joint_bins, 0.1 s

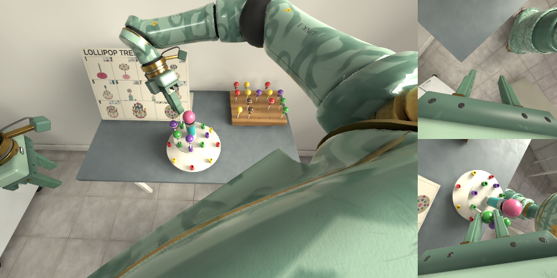R joints 91 21 -102 72 -114 122 -91, 456 -147 227, -44 -10 -89, -88 -15 45, 25. L joints 103 47 -111 111 116 -88 0, 433 220 233, 0 0 -100, -100 -2 0, 48. Torso joints 398. Base. Head -33 60. Camera 103 -36 638, 42 -28 -86, -55 -83 0

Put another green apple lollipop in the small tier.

128 128 128 128 128 128 128 0 128 128 128 128 128 128 128 111 128 128 128 128 128 128
